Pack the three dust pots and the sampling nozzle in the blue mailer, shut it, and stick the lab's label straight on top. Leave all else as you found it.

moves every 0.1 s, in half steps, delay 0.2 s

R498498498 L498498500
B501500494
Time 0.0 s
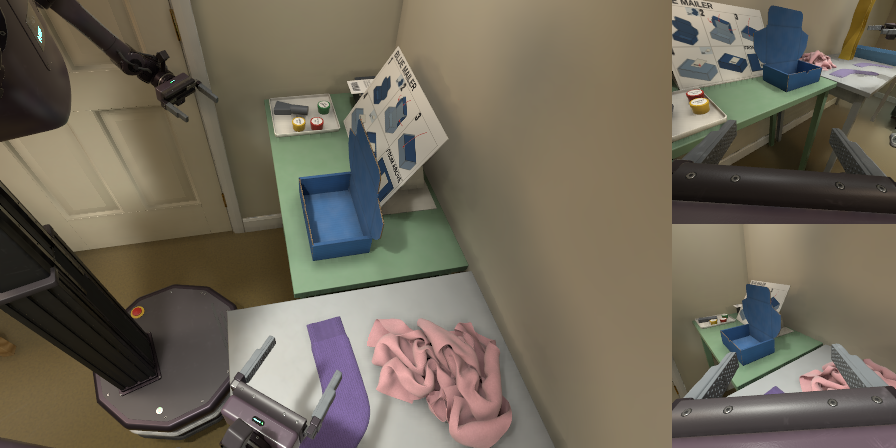C552 R494649300547510588588490454110e411574257 L408680492581523445444498417110e339591481

L498500498 B504500480
L500500498 B508499463
B511499449
R502502500 B512499443
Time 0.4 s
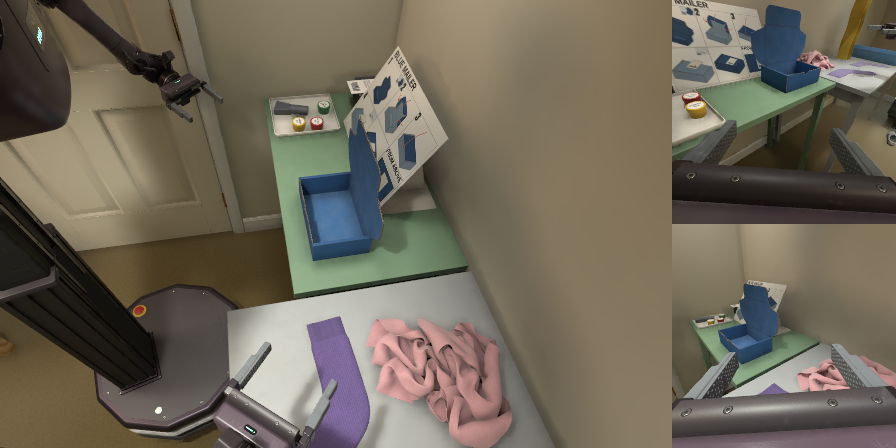C552 R491648293552510585585490449110e406573255 L416680490577523441439498420110e348591483

B512498444
B510498453
B507499467
B503500485
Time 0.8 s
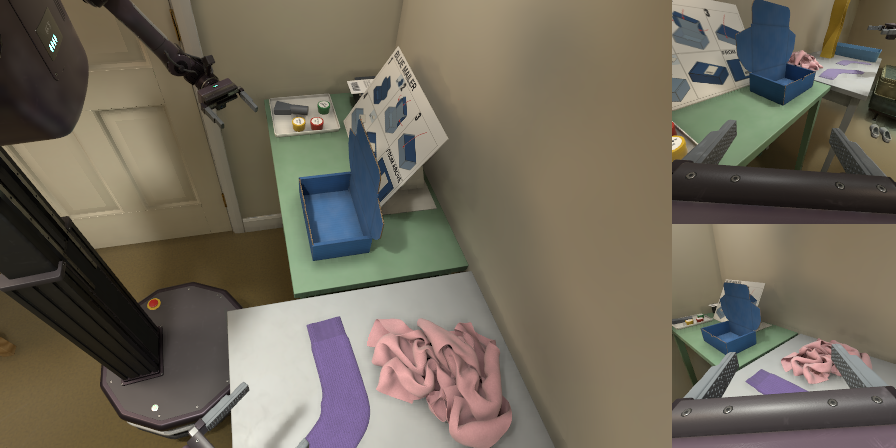C552 R483649275566511575575490435110e392573252 L442680482566523429427498432110e372591487

B507505493
B518514489
B530521480
B536524476
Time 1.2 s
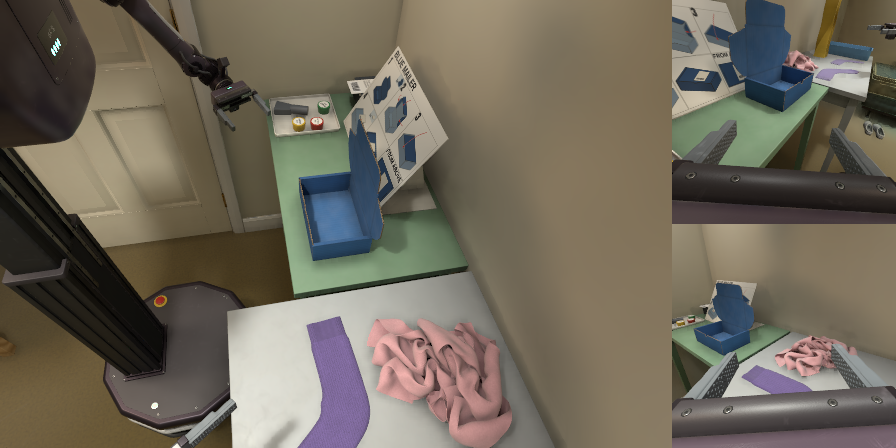C552 R480649273569510572572490432110e390573255 L448679481563523426424499435110e381591490

B533522478
B522515485
hold
hold
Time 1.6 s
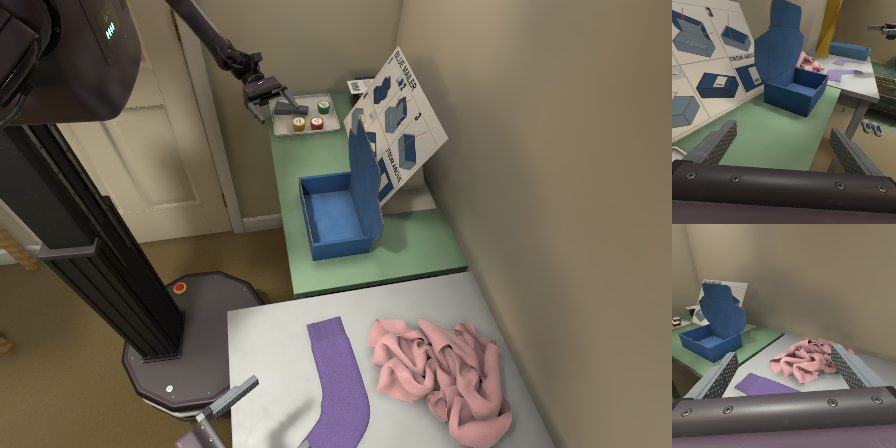C552 R489649282573511567568490428110e394573266 L470681491558523422420497440110e400591502

hold
hold
hold
hold
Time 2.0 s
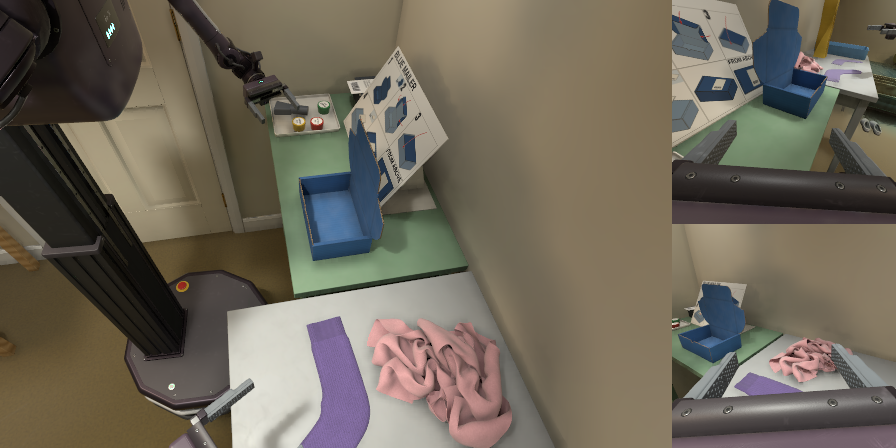C552 R484649278573510567568490427110e394573266 L466679488558523422420499440110e399591501

hold
R498498500
hold
hold
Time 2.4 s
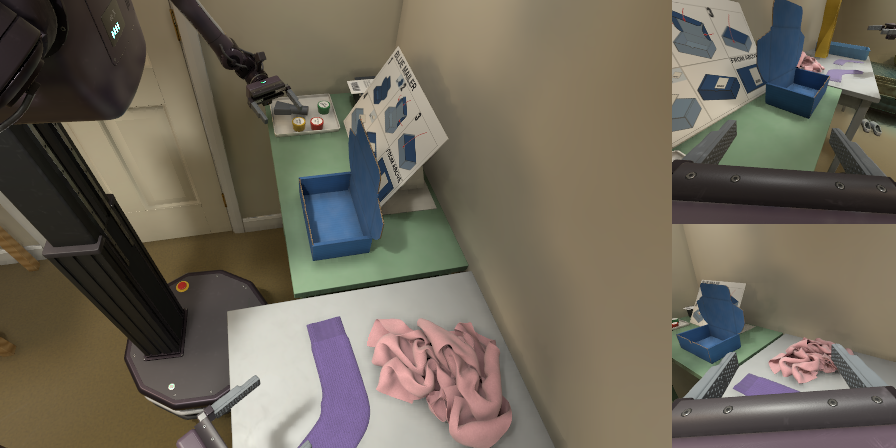C552 R487649280573511567568490427110e394573266 L469680490558523422420498440110e400591501

R498502498 L500500498
R502512502e502514500 L502514502e502514500
R502528502e500530500 L500530502e500530500
R498540500e500540500 L498540500e502542498
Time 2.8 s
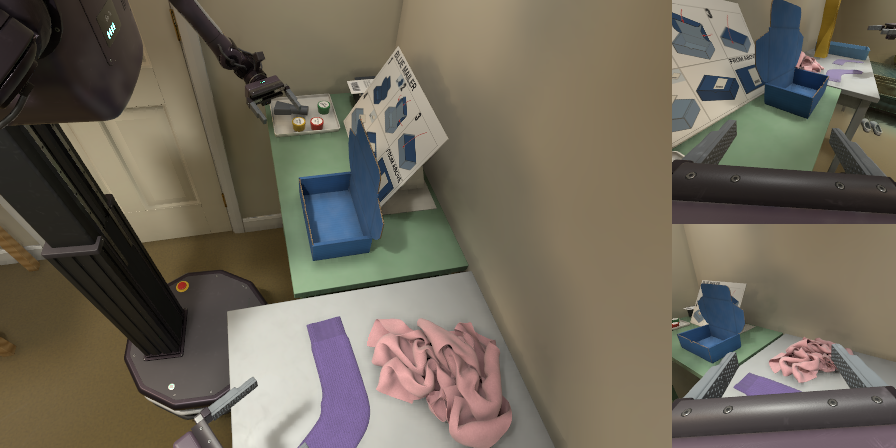C552 R487650279573510567568490427110e394575266 L468681489558523422420498440110e400592501

R496544501e502544502 L498544500e503546495
R496542499e502542500 L498540500e502542498
R498530498e498534498 L498530500e495532507
R498512500 L498514498e495514507
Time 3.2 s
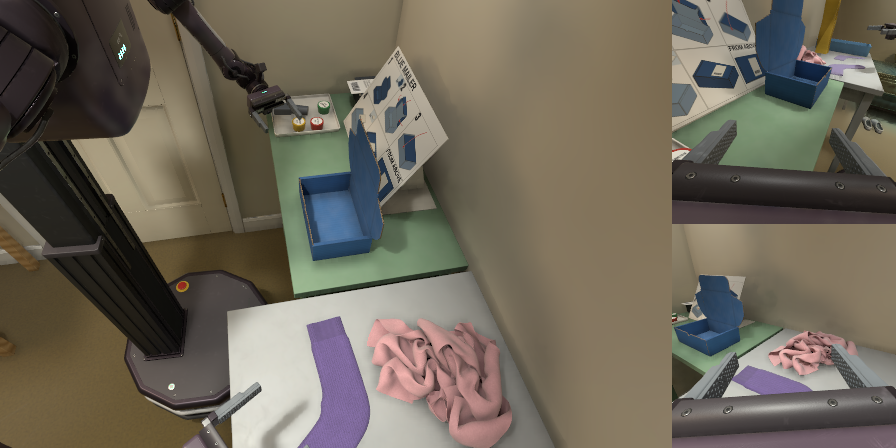C552 R487660280573510567568490427110e395584266 L468691489558523422420498440110e401602500

L498502500
hold
hold
hold
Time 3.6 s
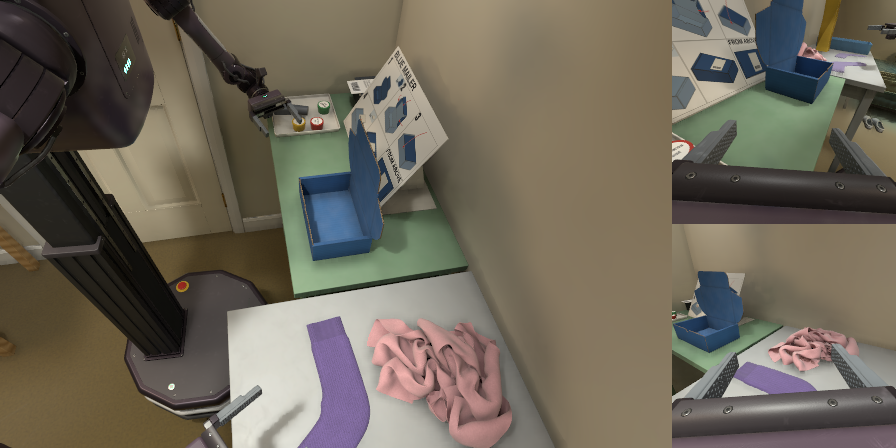C552 R487661280573510567568490427110e394586266 L468692489558523422420498440110e400604501

R506498509498496500487 L501496504500496502500
R512498522496492503473 L504494509501490504491
R522496539493488503500 L510492519503482507500
R530492553489484504460 L515488526504476511481
R538490564487478507500 L520486531503472514500
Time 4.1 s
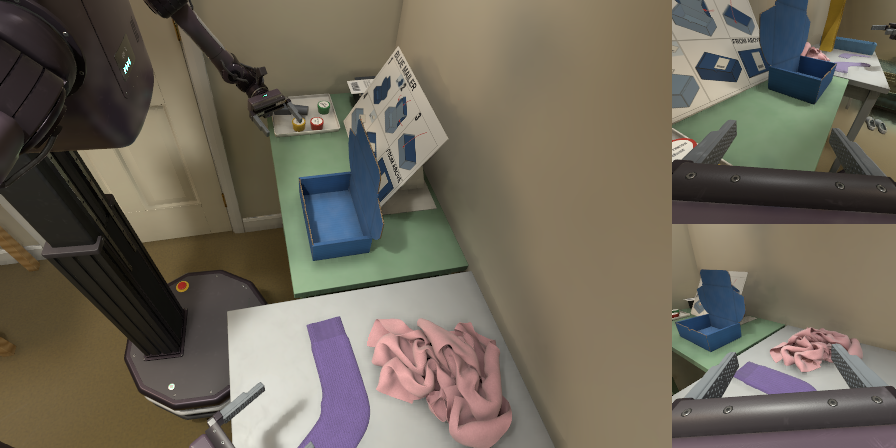C552 R489661283570513570571490431110e398584264 L469692490562525425424497436110e397601503

R540492570487476507465 L523488534505468513473
R542492572487476507500 L523492536505468513500
R542490572485476507480 L522496539505468513490
R542490572485476507500 L522498539505468513500
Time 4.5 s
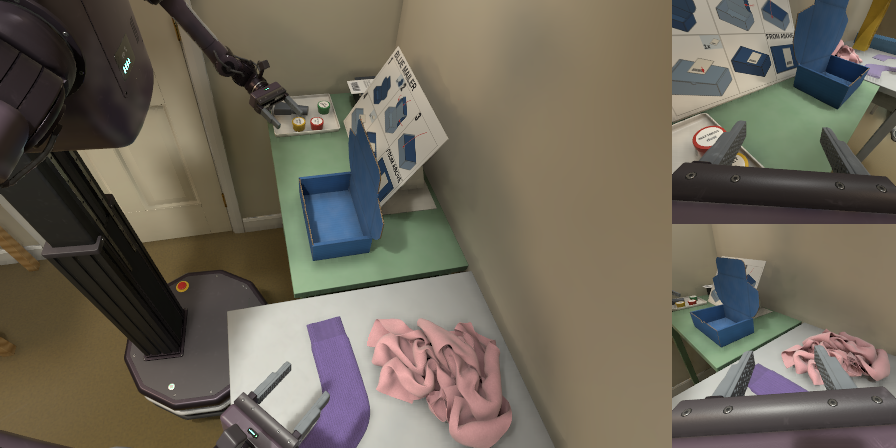C552 R498660298557522579582487444057e411577259 L474689498574534442441492420082e390594507

R539492568487476508488 L519500537505468513491
R536492560487478507500e543508504 L517500536505470513500
R533490555487480505500e536516507 L516502532503472514500
R533490555487480507497e539528513 L516502532504472511500
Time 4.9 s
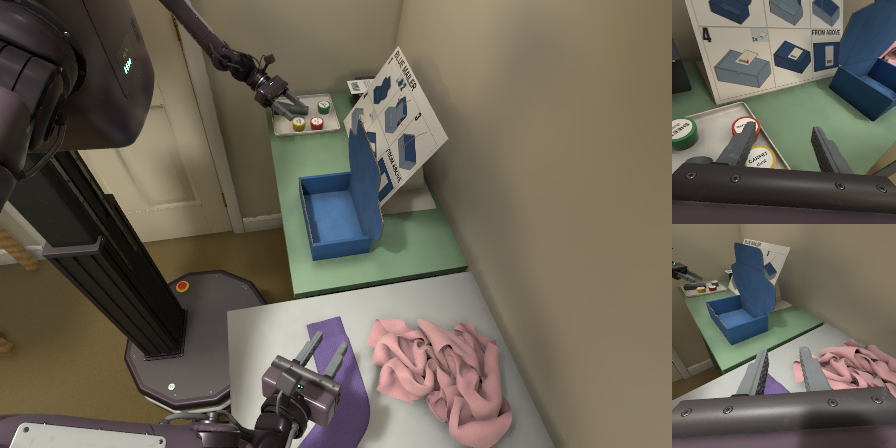C552 R508658313540534585591487462031e423575259 L479689506581544462463489408063e388590509

R535490557487480507500 L514504532504474511500
R533492559489480506500 L514504532504474511500
R538490560487478507500 L517504536505470513500
R540488564487478507500 L517504537505468513500
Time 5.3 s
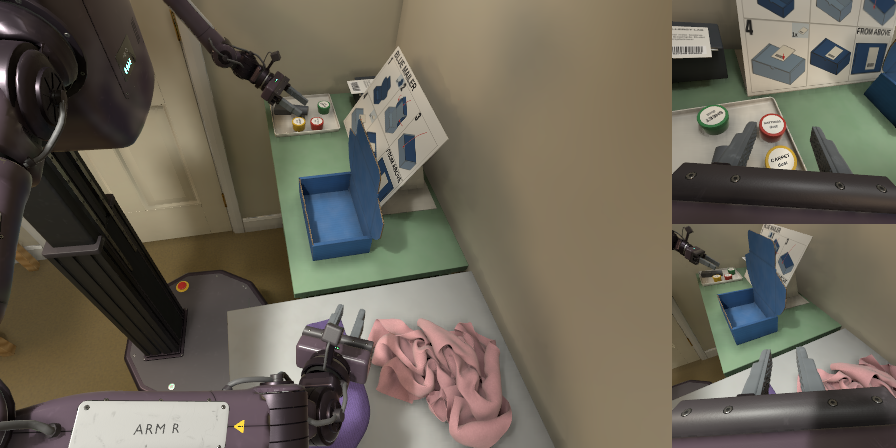C552 R515657326526543586597488478028e433582263 L483690513583553481484489402063e388588510

R541486568487476507500 L517506537505468513500
R542488570485476507500 L517506537505468515500
R542488570485476507500 L517504537503468516500
R541488568485476507500e605482572 L515504538503468516500
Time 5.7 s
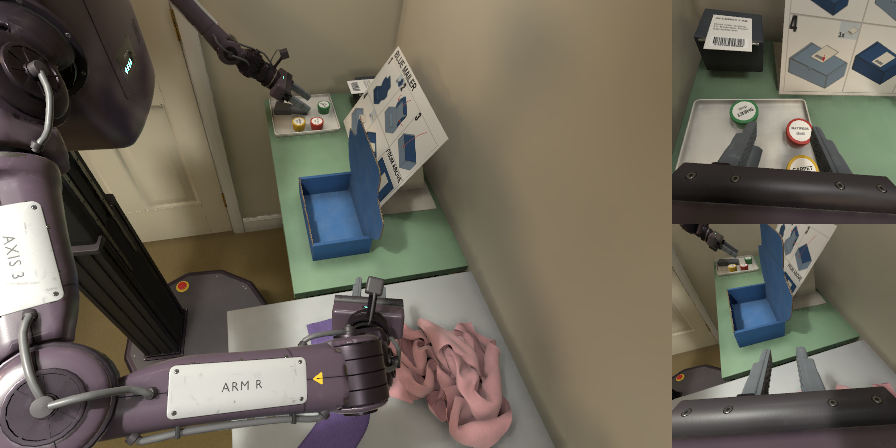C552 R525655340508553585600492496028e451588273 L487692522579562502509492401063e389587510

R538486562487476507500e600464577 L513504534505470513500
R534486553489480504500e590460577 L510502531504474511500
R523490538491486504500e567464565 L506500521504480509500
R515492524494490501500e546472548 L505498513503486506500
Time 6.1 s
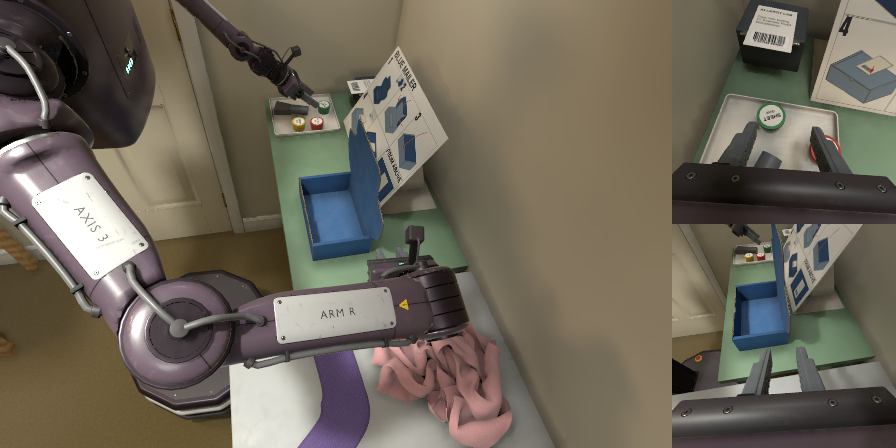C552 R534653355490561579599498515028e473583289 L491693530568570522533497406063e391589510

R506496509496496501500e524484528
hold
L498496498500500500500
L498496498
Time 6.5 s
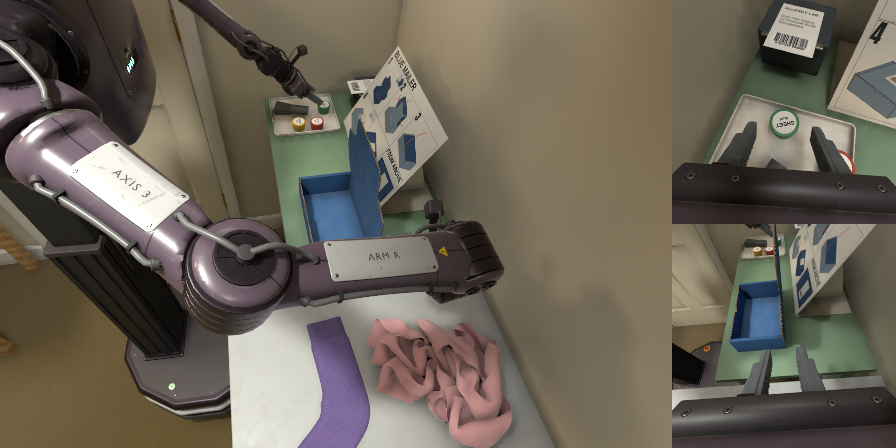C552 R537652360484564575598500521028e478579294 L492693533564572528541500409063e392590509

hold
hold
R496498501
hold
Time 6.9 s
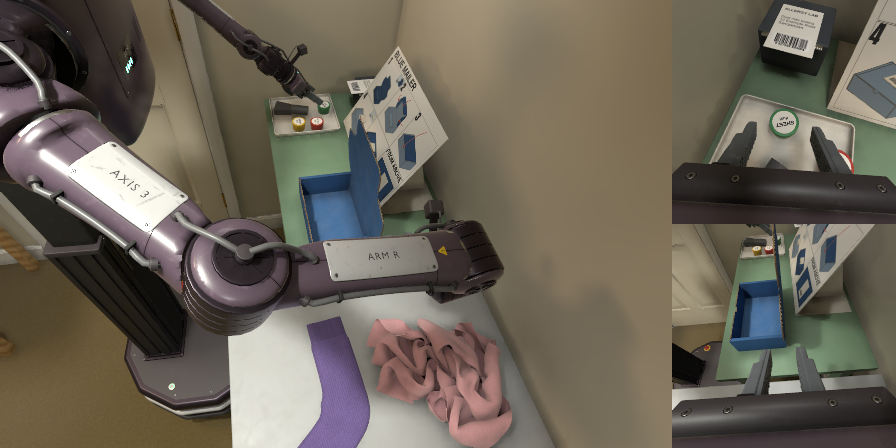C552 R537652360484564575598500521028e478579294 L492693533564572528541500409063e392590509

hold
L502504500
R496498499 L509514502
L517526505
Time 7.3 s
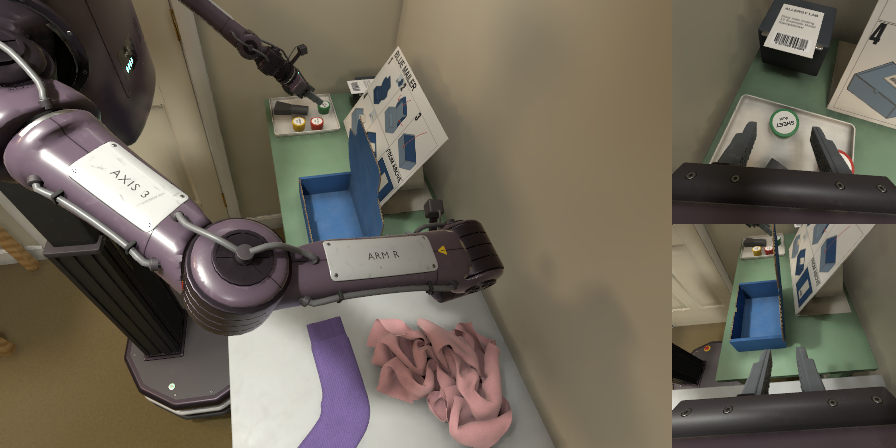C552 R537652360484564575598500520028e478579294 L492693533564572528541500409063e392591509

L522530508
L520530507
L517524505
L513514504
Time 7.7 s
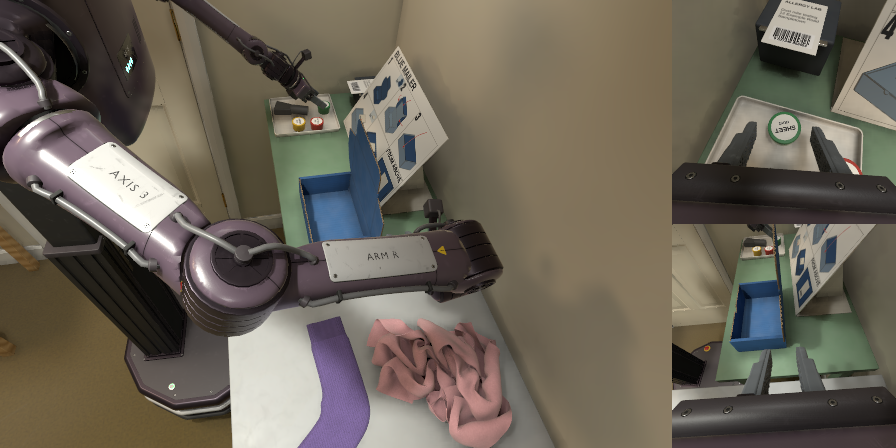C552 R537652360484564575598500520028e478579294 L496699535564572528540500409063e397598505

L506508501
L502504500
hold
hold
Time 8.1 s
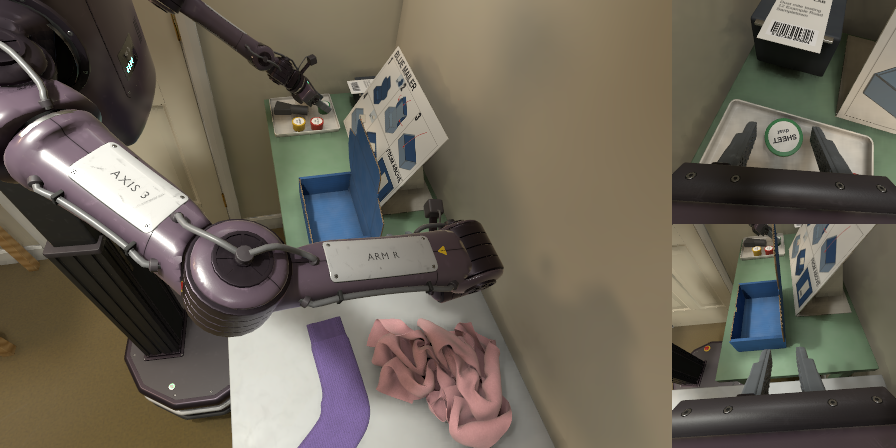C552 R537652360484564575598500520028e478579294 L499703536564572528540500409063e400601503

L498496498500498500467
hold
hold
hold
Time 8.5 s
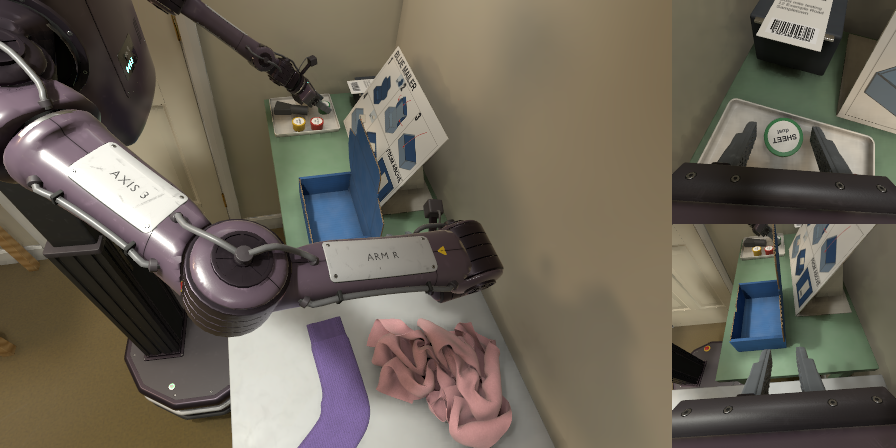C552 R537652360484564575598500520028e478579294 L499703536563572528541500409063e400601503

hold
hold
hold
hold
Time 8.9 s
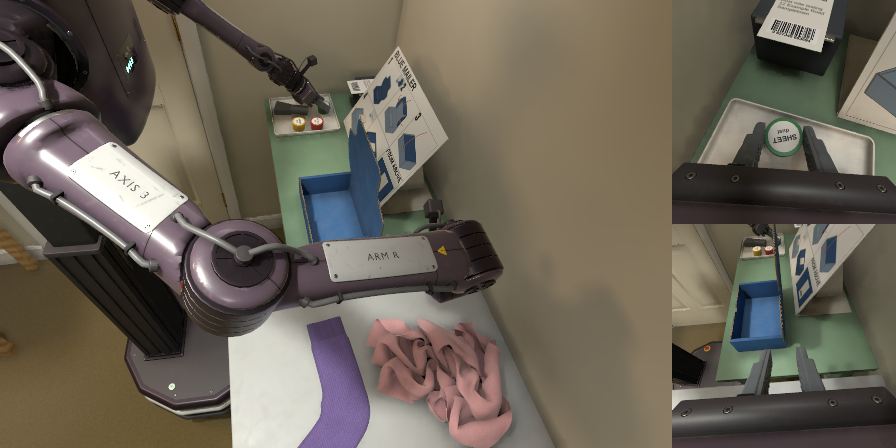C552 R537652360484564575598500520028e478579294 L499703536563572528541500409043e400601503

L498490498
L497478496
L499464484500502500500
L502454465500506500500
L506448444500506500500
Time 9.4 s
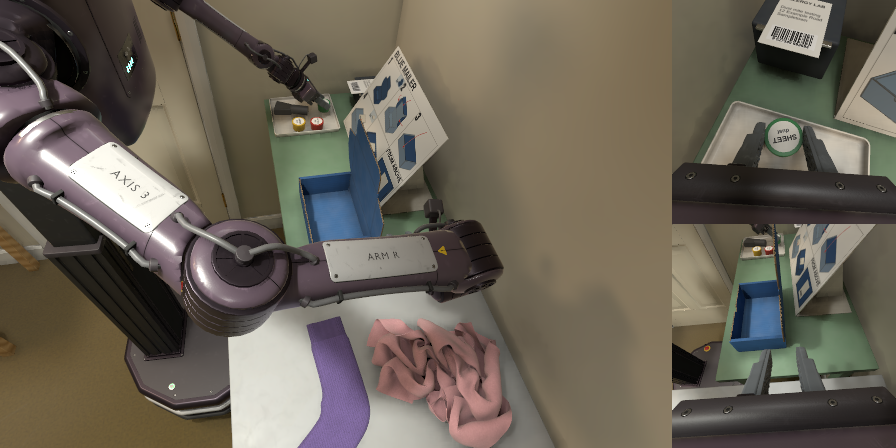C552 R537652360484564575598500520028e478579294 L499699534563572528541500409043e398598505

L506448424500508500500
L507454409502510500500
L510460400500510500500
L509468395500512500500e495506497
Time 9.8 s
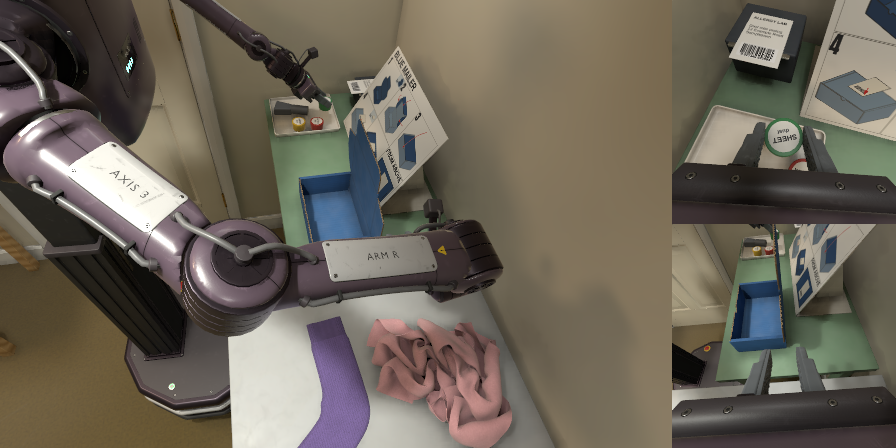C552 R537652360484564575598500520028e478579294 L501688519565572525535500406043e394591509

L510472392500512500500
L510476392500510500500
L510478392500510500500
L510482390500512498500
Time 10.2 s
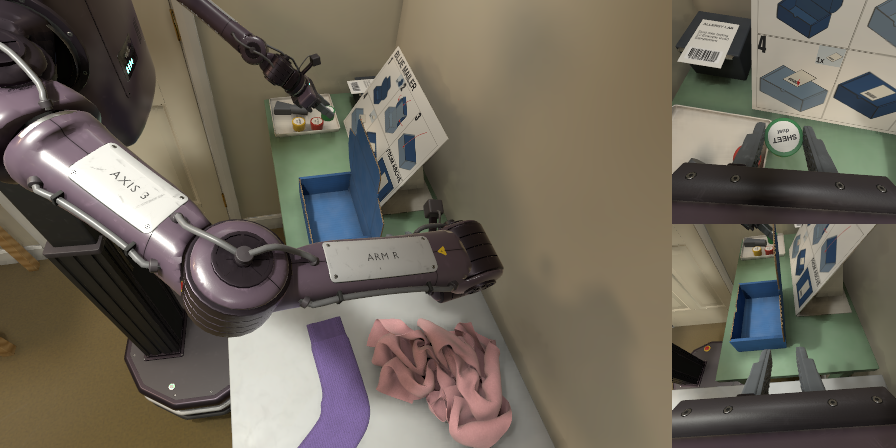C552 R537652360484564575598500520028e478579294 L503682495566572519527501404043e394593508

L508486391500512498500
L508490391500510500500
L510490390500510500500
L510492390500510500500
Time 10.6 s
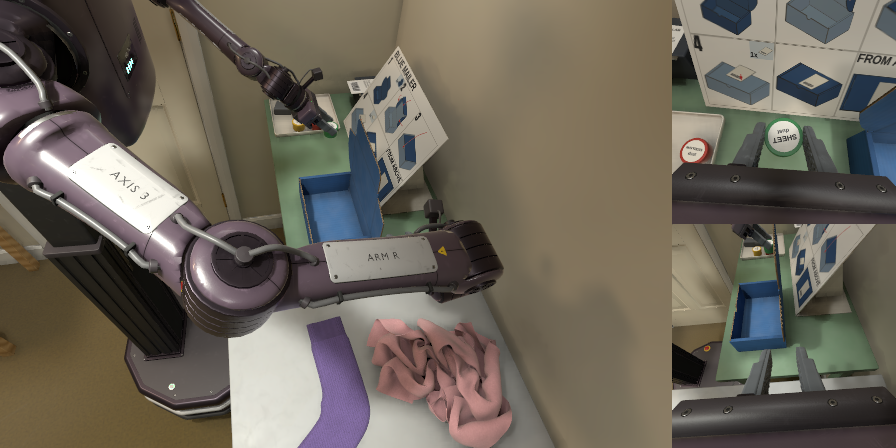C552 R537652360484564575598500520028e478579294 L506679471568572513519500402043e396600504

L510494390500512498500
L508496391498512498500
L508500391500510500500
L508502391500510500500e536546444
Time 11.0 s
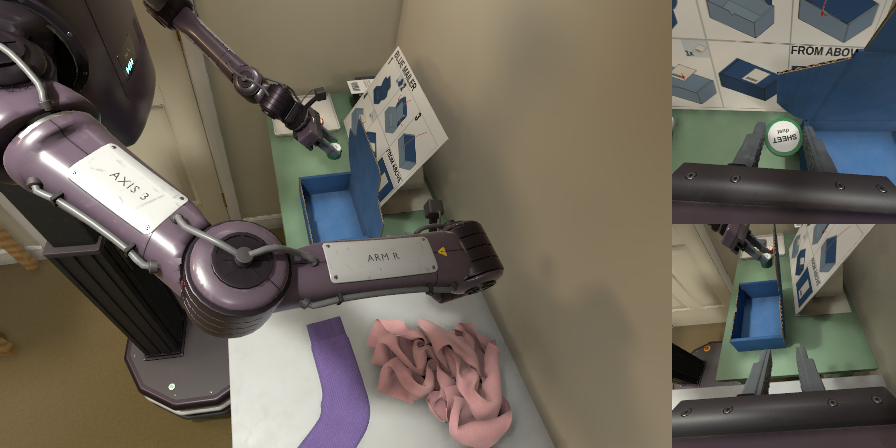C552 R537652360484564575598500520028e478579294 L508678446569572507510500401043e402610495

L508502393500512500500
L506506393500512500500
L508506393500510500500
L508508401500508500500
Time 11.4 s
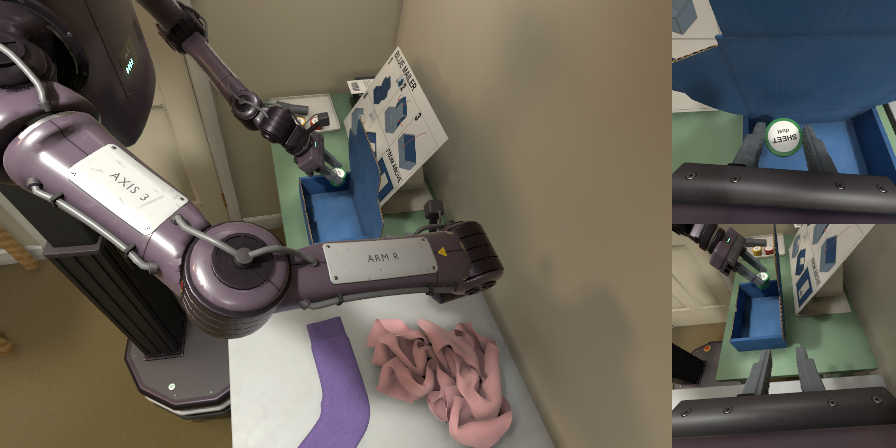C552 R537652359484564575598500520028e478579294 L511679422569572502502500400043e411619484

L506508413498508500500
L503506438498508498500
L499504462e511510470
L499502482500502500500
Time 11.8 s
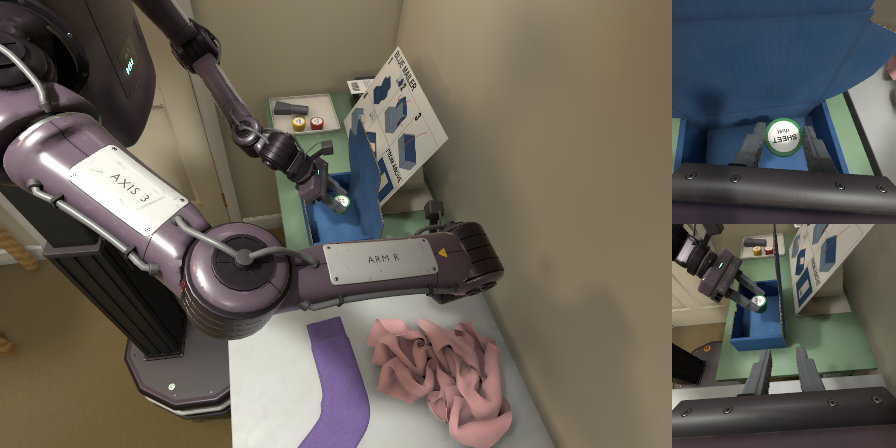C552 R537652359484564575598500520028e478579294 L513681403569572497496500400043e419623473

hold
hold
hold
hold
hold
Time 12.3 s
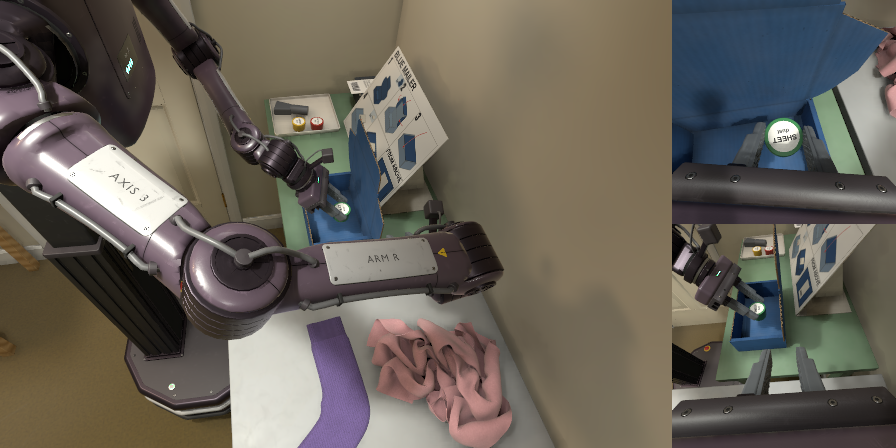C552 R537652359484564575598500520028e478579294 L513681400569572497495500400043e420624470

L496498503
L497498505
hold
hold
hold
